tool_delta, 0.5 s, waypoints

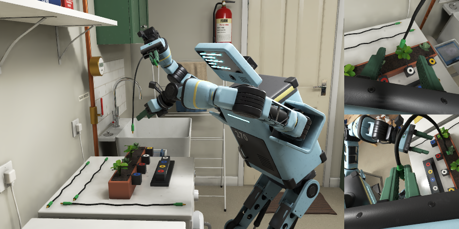R -82 81 1526, 15 59 -79, -92 38 11, 11. L -126 305 1350, -67 57 48, 60 4 80, 55. Base. Camera 1447, 0 22 98, 100 2 0

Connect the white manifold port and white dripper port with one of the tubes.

R500500500500500500489 L499504513501498501500
